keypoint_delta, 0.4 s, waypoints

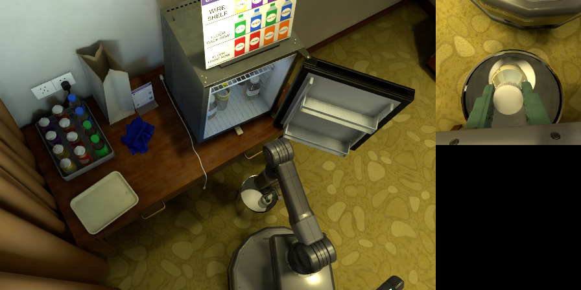R 449 1937 509, 11 97 -20, -89 0 -46, 32. Base. Camera 2343, 8 92 38, 100 -9 0

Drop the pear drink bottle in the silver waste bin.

R505651492495500498504500503 B500500500
